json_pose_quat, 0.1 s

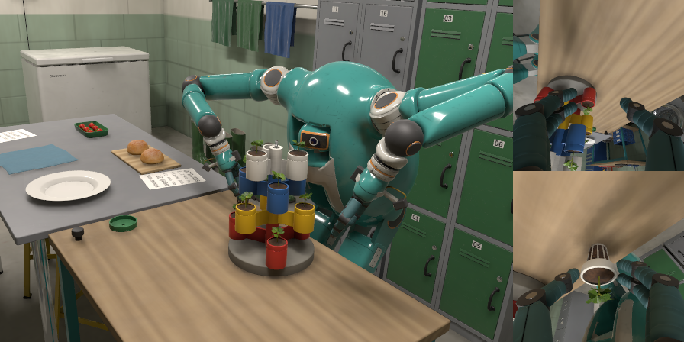R 264 -170 57, -31 33 -89, -73 -69 0, 54, tips 0 -36 145, 12 35 147, -12 35 147. L 379 365 201, 18 -40 -90, 91 42 0, 61, tips 0 40 146, 12 -39 147, -12 -39 147. Base. Camera 1118 1011 675, -57 -74 -35, -80 60 3
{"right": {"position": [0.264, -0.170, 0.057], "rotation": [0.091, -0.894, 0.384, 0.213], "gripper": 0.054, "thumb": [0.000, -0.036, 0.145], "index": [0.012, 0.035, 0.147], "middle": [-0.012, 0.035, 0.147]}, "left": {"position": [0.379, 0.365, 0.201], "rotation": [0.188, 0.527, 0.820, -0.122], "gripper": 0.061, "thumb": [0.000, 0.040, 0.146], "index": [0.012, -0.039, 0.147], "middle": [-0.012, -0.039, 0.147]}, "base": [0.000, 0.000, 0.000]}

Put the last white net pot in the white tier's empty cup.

{"right": {"gripper": 0.041, "thumb": [0.000, -0.029, 0.145], "index": [0.012, 0.028, 0.147], "middle": [-0.012, 0.028, 0.147]}, "left": {"gripper": 0.062, "thumb": [0.000, 0.041, 0.146], "middle": [-0.012, -0.040, 0.147]}}
